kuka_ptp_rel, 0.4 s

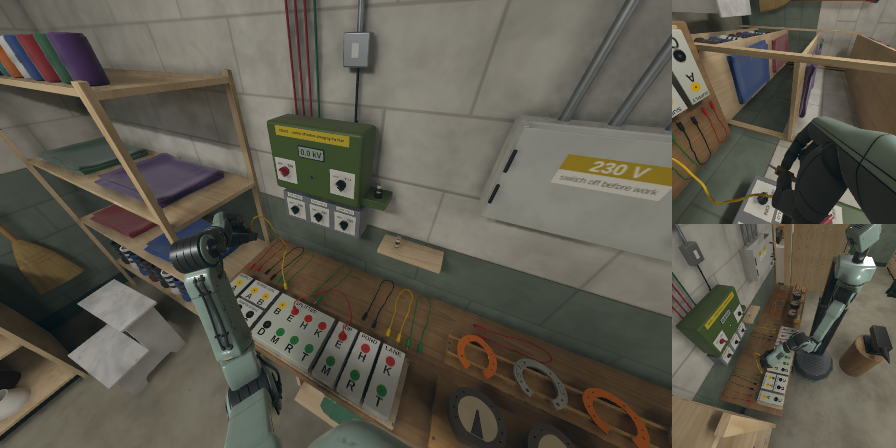R joints 30 32 117 -26 -86 -57, 566 -434 381, -14 -86 -49, 99 -16 0, 0, tips 22 43 128, 25 68 131, 8 54 76, -13 51 67. Torso joints 646. Base. Head -62 38. Camera 71 -75 839, 37 -70 -62, -88 -47 0

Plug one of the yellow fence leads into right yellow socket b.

PTP_REL {A1 -3.06, A2 5.46, A3 2.43, A4 -6.67, A5 -1.75, A6 -7.45}
